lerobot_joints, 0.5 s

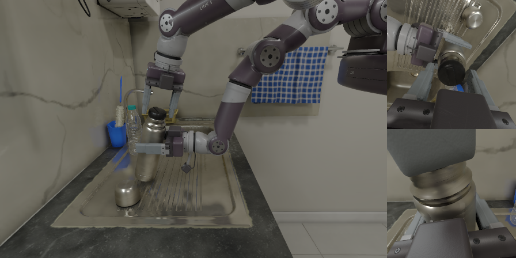R joints -6 91 24 45 5 -73 -11, 698 -145 141, 100 2 5, 1 -99 16, 70. L joints -29 82 -5 30 -1 54 135, 643 -130 237, 29 -15 -95, 93 28 24, 64. Torso joints 906. Camera 521 457 364, 4 -95 -30, -100 -3 -3
{"right_j1.pos": -5.6, "right_j2.pos": 90.7, "right_j3.pos": 24.2, "right_j4.pos": 44.9, "right_j5.pos": 4.6, "right_j6.pos": -72.6, "right_j7.pos": -11.0, "right_grip.pos": 74, "left_j1.pos": -28.9, "left_j2.pos": 82.0, "left_j3.pos": -4.9, "left_j4.pos": 30.2, "left_j5.pos": -0.5, "left_j6.pos": 53.7, "left_j7.pos": 134.5, "left_grip.pos": 68, "t1.pos": 906.3}

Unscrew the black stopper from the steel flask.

{"right_j1.pos": -5.6, "right_j2.pos": 90.6, "right_j3.pos": 24.3, "right_j4.pos": 45.1, "right_j5.pos": 4.6, "right_j6.pos": -72.7, "right_j7.pos": -11.0, "right_grip.pos": 64, "left_j1.pos": -28.9, "left_j2.pos": 81.3, "left_j3.pos": -4.3, "left_j4.pos": 30.9, "left_j5.pos": -0.4, "left_j6.pos": 53.0, "left_j7.pos": 120.4, "left_grip.pos": 68, "t1.pos": 906.4}
